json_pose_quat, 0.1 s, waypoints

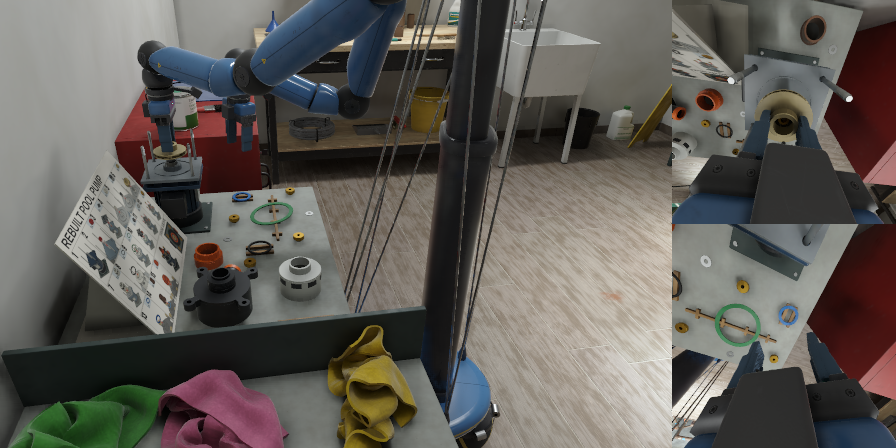R 490 -175 193, 8 2 -100, 78 -63 5, 63. L 639 -45 230, 0 0 -100, 26 -97 0, 38. Base. Camera 49 1148 724, 10 -86 -50, -99 -12 1
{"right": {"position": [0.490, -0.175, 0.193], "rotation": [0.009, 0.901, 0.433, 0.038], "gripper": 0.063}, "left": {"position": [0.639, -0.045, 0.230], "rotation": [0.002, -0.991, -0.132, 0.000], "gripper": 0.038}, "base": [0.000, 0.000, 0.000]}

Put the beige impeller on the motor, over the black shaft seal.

{"right": {"position": [0.489, -0.175, 0.193], "rotation": [0.006, 0.900, 0.433, 0.042]}, "left": {"position": [0.638, -0.045, 0.230], "rotation": [0.002, -0.993, 0.121, -0.001], "gripper": 0.031}}
